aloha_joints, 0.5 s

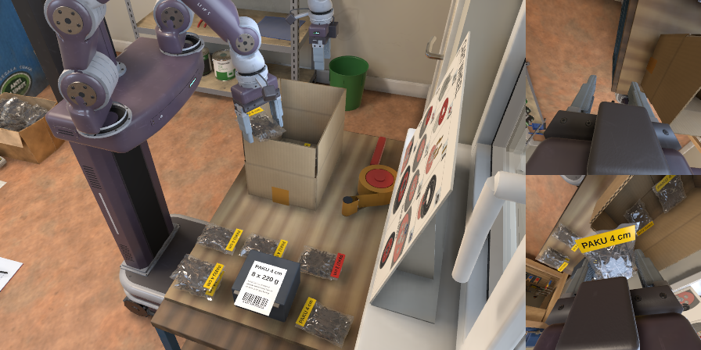R joints -21 10 24 106 -8 34 -119, 416 -72 271, 14 -3 -99, 55 83 5, 74. L joints 22 18 32 88 2 38 -24, 445 340 232, 7 0 -100, 0 -100 0, 60. Torso joints 746. Base. Camera 743 -815 896, -30 66 -69, 93 36 -6
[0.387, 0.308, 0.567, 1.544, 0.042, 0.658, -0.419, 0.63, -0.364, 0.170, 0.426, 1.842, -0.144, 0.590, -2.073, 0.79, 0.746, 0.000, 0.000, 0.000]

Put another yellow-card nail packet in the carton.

[0.388, 0.308, 0.567, 1.545, 0.043, 0.658, -0.421, 0.63, -0.643, 0.474, 0.335, 1.516, -0.103, 0.733, -2.312, 0.71, 0.746, 0.000, 0.000, 0.000]
